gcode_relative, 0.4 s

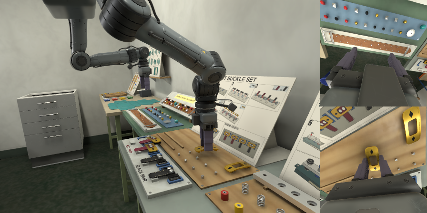R 383 -353 847, 0 0 -100, -25 -97 0, 33. L 351 303 1003, 0 0 -100, 0 -100 0, 94. Base. Camera 28 -943 1130, 31 93 -20, 94 -33 -7

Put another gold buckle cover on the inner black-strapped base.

T1 G91 G1 X-71.9 Y13.7 Z11.8 A0.0 B-0.1 C-33.4 S21.8
